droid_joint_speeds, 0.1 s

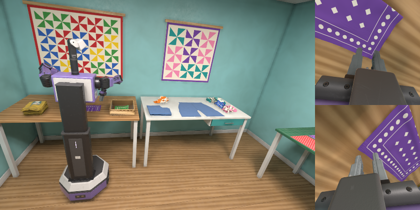R joints 87 28 64 72 97 76 -49, 533 -124 79, -22 25 -94, -84 44 32, 24. L joints 107 29 47 99 85 73 58, 468 159 112, -11 8 -99, -33 94 11, 24. Torso joints 833. Base. Camera -1429 -469 881, 90 -19 -39, -17 -98 9

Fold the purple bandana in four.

[0.04, 0.03, -0.03, 0.15, -0.09, -0.13, 0.25, 0.75, 0.04, -0.13, 0.02, 0.19, -0.11, -0.12, -0.88, 0.74, 0.000, 0.000, 0.000, 0.00]
